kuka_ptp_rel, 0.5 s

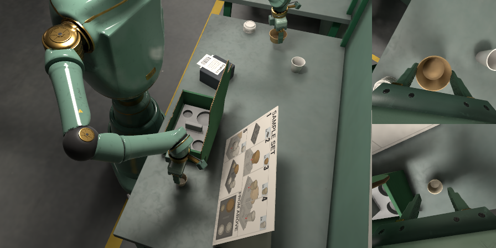R joints 85 44 -113 99 98 -73 64, 436 -236 86, 0 0 -100, 28 -96 0, 66. L joints 34 67 -42 66 91 -76 51, 430 613 78, 14 11 -98, 59 -80 0, 75. Torso joints 404. Base. Camera 753 -651 1155, -32 46 -83, 84 55 -2

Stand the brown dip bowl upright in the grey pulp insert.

L: PTP_REL {A1 -4.82, A2 10.12, A3 -0.91, A4 26.65, A5 3.87, A6 -3.68, A7 3.61}
L: GRIP(74.8)
